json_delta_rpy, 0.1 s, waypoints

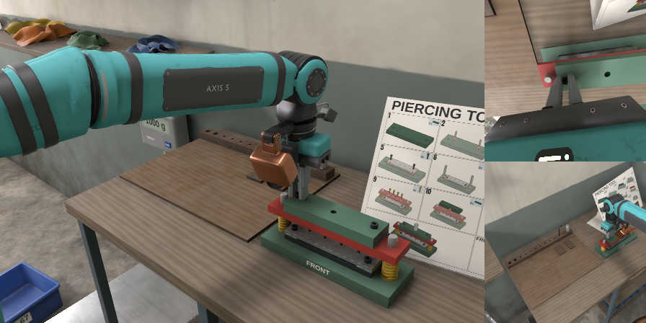R 599 -259 129, 1 0 -100, -22 -97 0, 12. Base. Camera -111 -486 572, 81 39 -45, 40 -91 -6

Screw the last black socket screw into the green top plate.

{"arm": {"position": {"x": -0.6, "y": 0.5, "z": -0.4}, "rotation": {"roll": 0.0, "pitch": 0.1, "yaw": 0.9}, "grip": 0.20}, "base": {"forward": 0.6, "left": 0.2, "turn_left": 0.0}}
